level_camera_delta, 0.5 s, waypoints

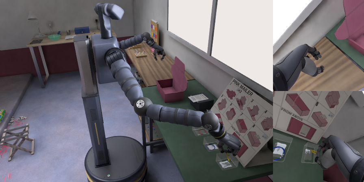R 382 744 724, 0 100 0, 99 0 -12, 0, tips 17 39 107, 19 53 108, 6 45 65, -10 43 57, -22 41 52. L 160 629 1732, 0 100 0, -100 0 -7, 29, tips 15 -24 124, 23 -69 125, 7 -69 125, -10 -40 66, -22 -39 59. Base. Camera 1601, -3 47 88, 100 6 0

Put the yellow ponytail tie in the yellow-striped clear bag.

R500542501500500500501t501505497i501496498m500500500r500500500l500500500 L499500500500502500499t500500500i500500500m500500500r500500500l500500500 B500500500
